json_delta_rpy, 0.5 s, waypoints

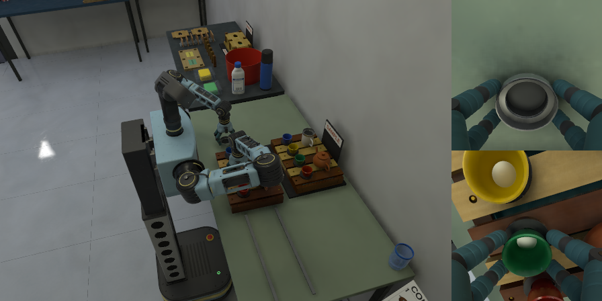R 307 2 940, 0 0 -100, 95 -31 0, 39, tips 18 -28 131, 19 28 131, -19 28 131, -19 -28 131. L 324 336 861, 0 -1 -100, 100 -3 0, 52, tips 19 34 131, 19 -34 131, -19 -35 131, -19 34 131. Base. Camera 46 -969 2072, 15 70 -70, 97 -25 -4

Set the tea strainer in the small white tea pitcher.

{"right": {"position": {"x": 3.6, "y": -6.1, "z": 40.0}, "rotation": {"roll": -0.1, "pitch": 0.1, "yaw": 0.0}, "grip": 0.49, "thumb": {"thumb_x": 0.0, "thumb_y": -7.5, "thumb_z": 0.0}, "index": {"index_x": 0.0, "index_y": 7.2, "index_z": 0.0}, "middle": {"middle_x": 0.0, "middle_y": 7.0, "middle_z": 0.0}, "ring": {"ring_x": 0.0, "ring_y": -7.8, "ring_z": 0.0}}, "left": {"position": {"x": 7.2, "y": -12.2, "z": 50.0}, "rotation": {"roll": 0.1, "pitch": 0.0, "yaw": 0.1}, "grip": 0.32, "thumb": {"thumb_x": 0.0, "thumb_y": -5.0, "thumb_z": -1.0}, "index": {"index_x": 0.0, "index_y": 7.0, "index_z": -1.0}, "middle": {"middle_x": 0.0, "middle_y": 5.4, "middle_z": -0.9}, "ring": {"ring_x": 0.0, "ring_y": -5.4, "ring_z": -1.0}}, "base": {"forward": 0.1, "left": 0.0, "turn_left": 0.0}}
